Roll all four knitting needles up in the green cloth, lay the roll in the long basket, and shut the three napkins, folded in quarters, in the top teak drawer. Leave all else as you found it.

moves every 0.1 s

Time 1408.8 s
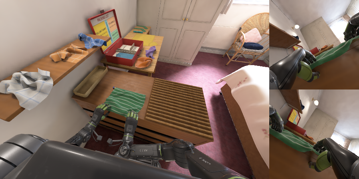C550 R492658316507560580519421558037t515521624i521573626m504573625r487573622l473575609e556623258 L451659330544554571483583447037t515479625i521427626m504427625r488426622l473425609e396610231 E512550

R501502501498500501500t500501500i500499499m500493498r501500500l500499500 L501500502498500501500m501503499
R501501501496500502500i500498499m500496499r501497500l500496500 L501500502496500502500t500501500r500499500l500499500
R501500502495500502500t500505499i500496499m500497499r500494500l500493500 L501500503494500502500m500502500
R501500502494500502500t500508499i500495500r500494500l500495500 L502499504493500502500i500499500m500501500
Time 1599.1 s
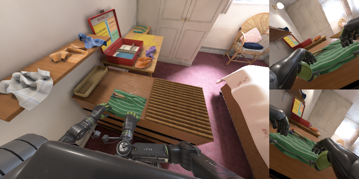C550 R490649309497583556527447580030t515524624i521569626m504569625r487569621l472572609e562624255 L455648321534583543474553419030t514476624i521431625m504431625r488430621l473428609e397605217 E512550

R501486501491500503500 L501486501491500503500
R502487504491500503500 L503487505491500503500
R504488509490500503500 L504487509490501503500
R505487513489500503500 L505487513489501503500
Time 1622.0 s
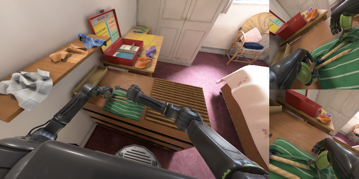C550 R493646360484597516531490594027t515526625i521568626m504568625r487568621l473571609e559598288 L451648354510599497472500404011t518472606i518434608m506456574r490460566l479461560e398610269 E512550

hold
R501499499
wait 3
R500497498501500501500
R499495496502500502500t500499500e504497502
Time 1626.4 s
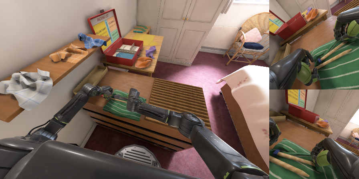C550 R490647356478591535530472591000t515546621i521554625m504554623r488552622l472554609e563604283 L451648354510599497472500404011t518472606i518434608m506456574r490460566l479461560e399610269 E512550

Rm500499500
Rt502508497
Rl500499500
hold
Ri499493497r500499500
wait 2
R501496499499500501500m500499500e502496504
R502493500
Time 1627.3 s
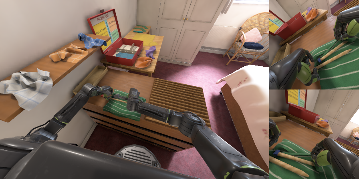C550 R490647357477591534530473591000t515546621i521554624m504554624r488551622l472553609e563603283 L451648354510599497472500404011t518472606i518434608m506456574r490460566l479461560e398610269 E512550

R503491501498500501500
R503489501497500501500
R503489500497500501500
R503490500498500501500
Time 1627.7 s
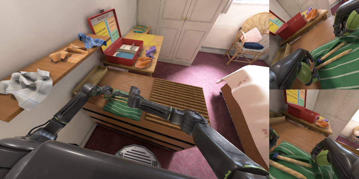C550 R491643357476592531531477592000t515546621i521554624m504554624r488551622l472553609e565601285 L451647354510599497472500404011t518472606i518434608m506456574r490460566l479461560e398610269 E512550

R503492500498500501500t500496503i500498501m500498501r500496500l500496500
R502493500r500499500l500499500
Rt500498502i500496500m500497501r500501500
Rt501503500i500496499m500499500l500502500
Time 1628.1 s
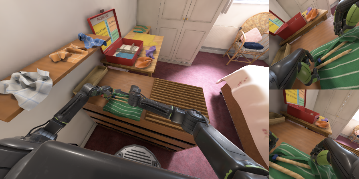C550 R492641357475592529531479593000t515542624i521553626m504551625r488550622l472552609e566600285 L451647354510599497472500404011t518472606i518434608m506456574r490460566l479461560e398610269 E512550

Rt501511496i500493497m500497498
Rt501508497i500494498m500498499
Rt501503499i500497499m500499500
hold
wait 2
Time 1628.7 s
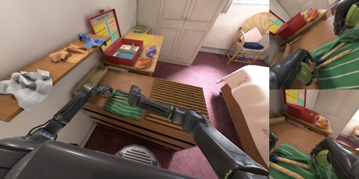C550 R492641357475592529531479593000t515543624i522553626m504551625r487551622l472553609e566600285 L451647354510599497472500404011t518472606i518434608m506456574r490460566l479461560e398610269 E512550

hold
R501499497502500499500
R502500495505500497500t501500500i499499500m500501500r500502500l500502500
R503501494507501496500t500493500i500505500m500507500r500508500l500506500
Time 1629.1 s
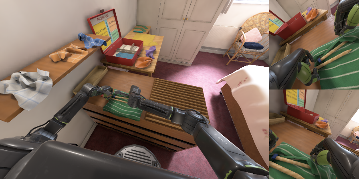C550 R492641356477592532531475592000t515543624i522553626m504551625r487551622l472554609e566601285 L451647354510599497472500404011t518472606i518434608m506456574r490460566l479461560e398610269 E512550

R503501494507501496500i500505500r500507500
R503501493508500495500t500487500i500514500m500512500r500509500l500509500
R502502493508500495500t500494500i500505499m500505500r500505500l500506500
R502502493508501496500t500489500i500509499m500510500r500510500l499511500
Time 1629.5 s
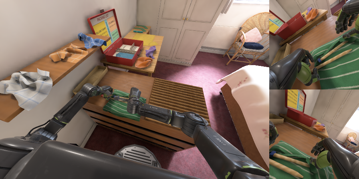C550 R493642355484589543529463588016t515532624i521563626m504562625r487562622l472563609e566603283 L451647354510599497472500404011t518472606i518434608m506456574r490460566l479461560e398610269 E512550

R502503494507501497500t500495500i500504500m500505500r500506500l500507500
R502504495506500498500t500493500i500506500m500506500r500507500l500507500
R502505495506500498500i500504500m500504500r500504500l500504500
R501507495506500498500e499503498
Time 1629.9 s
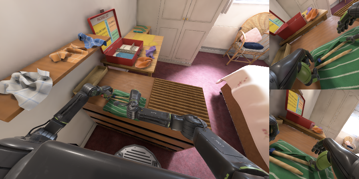C550 R494644353488585552528453584030t515524624i521569625m504570625r487570622l472572610e566605281 L451647354510599497472500404011t518472606i518434608m506456574r490460566l479461560e398610269 E512550

R501508495505500498500t500498500i500502500m500502500r500502500l500502500
R501508496505500498500
R501508496505500499500t500498500i500501500m500501500r500502500l500502500
R501506496r500501500
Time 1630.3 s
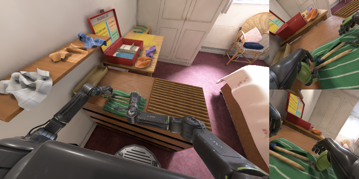C550 R494647351490581558526446580034t515522624i521571625m504572625r487572622l472574610e565607280 L451647354510599497472500404011t518472606i518434608m506456574r490460566l479461560e398610269 E512550

R502503497502500499500
R504501498502500499500
R505500498
R506500498
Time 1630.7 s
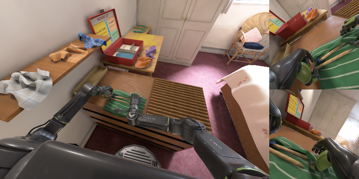C550 R496648351491580560526444578035t514521624i522572625m504572625r487573622l472575610e565608279 L451647354510599497472500404011t518472606i518434608m506456574r490460566l479461560e398610269 E512550

R506499497
R507499497501500500500
R508499497
R508499497
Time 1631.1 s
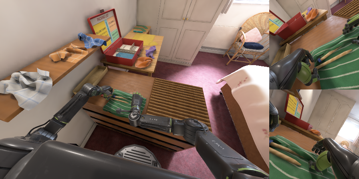C550 R498648350491579561526443578035t514521624i522572625m504572625r487573622l472575610e568608278 L451647354510599497472500404011t518472606i518434608m506456574r490460566l479461560e398610269 E512550

R508499497
R508499498
R507499498
R505499498
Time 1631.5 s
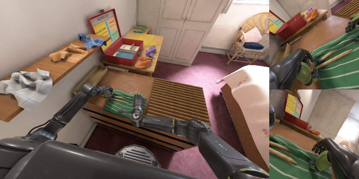C550 R501648349491579561526443578035t514521624i522572625m504572625r487573622l472575610e571608277 L451647354510599497472500404011t518472606i518434608m506456574r490460566l479461560e398610269 E512550

R504499498e503497501
hold
hold
hold
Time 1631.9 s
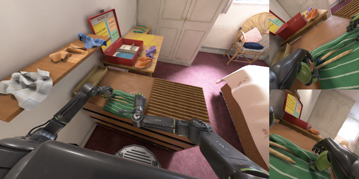C550 R502649349491579561526443578035t514521624i522572625m504572625r487573622l472575610e572607277 L451648354510599497472500404011t518472606i518434608m506456574r490460566l479461560e398610269 E512550

R501499499
hold
L502499500t500499500i500501500
R500498498 L506499501500501500500
R500498497 L510499502500503500500i500502499
R500498497 L512500503500504501500t500496499i500504499m500500499r500500498l500500498
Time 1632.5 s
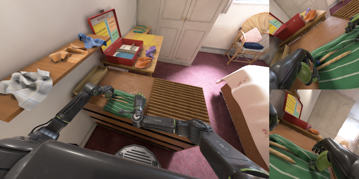C550 R502649348491579561526443578035t514521624i522572625m504572625r487573622l472575610e572608277 L454648355510599497470500405010t518471606i518436607m506457574r490460566l479461560e400610271 E512550

R500497497 L513500504501504501500t500499500i500501500m500500501r500500499l500500499
R500497497 L514500504501504500500t500497499i500503499m500500499r500500499
R500497496 L514500504500504500500t500501500i500501500m500500501r500500501l500500501
R499497496 L514500503500503501500t500499499i500503499m500500499r501500500l500499500
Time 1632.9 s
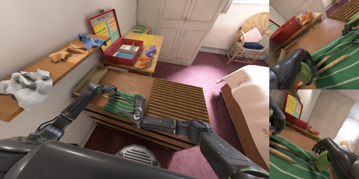C550 R502648347491579561526443578035t514521624i522572625m504572625r487573622l472575610e572608277 L460649357509600496464500407006t518469606i518438607m506457574r490460565l479461559e403611274 E512550

R499497496 L512500502501503501500t500501500i500500501m500500501r500500501l500500501
R499497496 L509501501t500498500i500502500m500500499r500500499l500500499
R499497495 L506501501500502500500t500500501i500501500m500500501r500500501l500500501
R497497495 L504502500500502500500t500499501i500499500
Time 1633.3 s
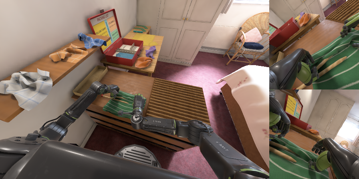C550 R501647346491579561526443578035t514521624i522572625m504572625r487573622l472575610e572608276 L463649358508600496461500408005t518468606i518439607m506457574r490460566l478461559e406612277 E512550

R495497495 L503504499501501501500r500500501
R493497494 L502505499501501501500
R493497494 L501506499500501501500
R494498495 L501506499
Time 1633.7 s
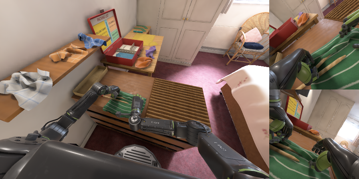C550 R498646344491579561526443578035t514521624i522572625m504572625r487573622l472575610e570609276 L464652358507600497459500409005t518467606i518438608m506457574r490460566l478461560e406613277 E512550

R495498495 L501505499
R498498495 L501504499
R499498496 L501504499
R500498496 L501504499
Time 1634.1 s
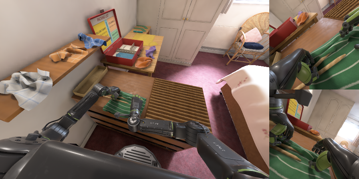C550 R497646342491579561526443578035t514521624i522572625m504572625r487573622l472575610e569610276 L464654358507600497459500409005t518467606i518438607m506457574r490460566l478461560e407613276 E512550

R500498496 L500504499
L500504499i500500501
R500499499 L500504499
R500499499 Li500499502
